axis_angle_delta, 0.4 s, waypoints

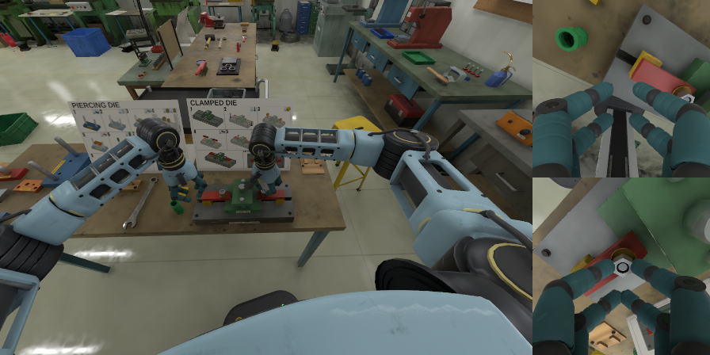R 469 -127 110, 5 -6 -100, 79 61 0, 14, tips 19 -13 130, 19 17 131, -19 6 130, -19 -6 130. L 492 119 143, -5 -1 -100, 23 -97 0, 18, tips 19 19 130, 19 -16 129, -19 -16 129, -19 17 129. Base. Camera 126 -21 624, 59 -18 -79, -28 -96 0

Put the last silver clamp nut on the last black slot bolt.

right position: 0.0 -0.1 -0.1; rotation: -0.92 0.39 0.00 0.1; gripper: 0.0; thumb: 0.0 0.7 -0.2; index: 0.0 -1.1 -0.4; middle: 0.0 -0.9 -0.4; ring: 0.0 0.9 -0.5
left position: -0.9 -6.4 0.8; rotation: 0.00 0.04 -1.00 43.0; gripper: 2.8; thumb: 0.0 0.3 0.1; index: 0.0 -0.6 0.1; middle: 0.0 -0.5 0.1; ring: 0.0 0.5 0.2
base: 0.0 0.0 0.0
